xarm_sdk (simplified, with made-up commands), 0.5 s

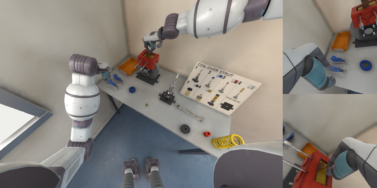R 804 -109 297, 27 -6 -96, 67 73 14, 0, tips 21 47 153, 25 66 155, 9 54 84. L 611 194 221, 0 0 -100, -100 0 0, 12, tips 21 -35 154, 23 -80 155, 8 -55 93. Base. Camera 158 -5 716, 54 -4 -84, -7 -100 0
right.set_servo_cartesian([804.3, -108.9, 296.7, 171.8, 13.8, 135.7])
right.set_gripper_position(0)
right.move_thumb(21.4, 47.2, 153.3)
right.move_index(25.1, 66.0, 155.2)
right.move_middle(9.0, 53.9, 83.9)
left.set_servo_cartesian([610.7, 194.1, 221.1, 180.0, 0.0, -90.0])
left.set_gripper_position(87)
left.move_thumb(21.5, -34.8, 153.6)
left.move_index(23.1, -80.4, 154.9)
left.move_middle(8.3, -54.5, 93.0)
base.move(0.0, 0.0, 0.0)

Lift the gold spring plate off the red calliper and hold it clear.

right.set_servo_cartesian([803.6, -108.4, 347.6, 171.9, 13.8, 135.8])
right.move_thumb(22.3, 53.5, 151.6)
right.move_index(25.9, 60.3, 153.4)
right.move_middle(8.9, 53.8, 84.4)
left.set_servo_cartesian([610.4, 194.2, 221.1, 180.0, 0.0, -90.0])
left.move_thumb(21.6, -34.9, 153.6)
left.move_index(22.9, -80.9, 154.9)
left.move_middle(8.3, -54.5, 93.4)
base.move(-0.1, 0.1, 0.0)
